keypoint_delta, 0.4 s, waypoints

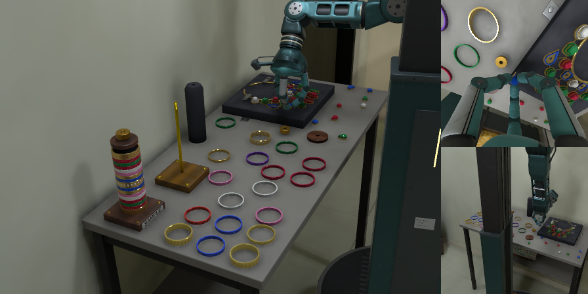R 161 661 1404, 0 100 -1, 43 0 90, 13, tips 0 -14 152, 13 7 152, -14 8 152. Base. Camera 739, -2 49 87, 100 5 0

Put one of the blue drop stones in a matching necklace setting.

R468502566497499518500499485t500506497i492496496m507496496 B500500500
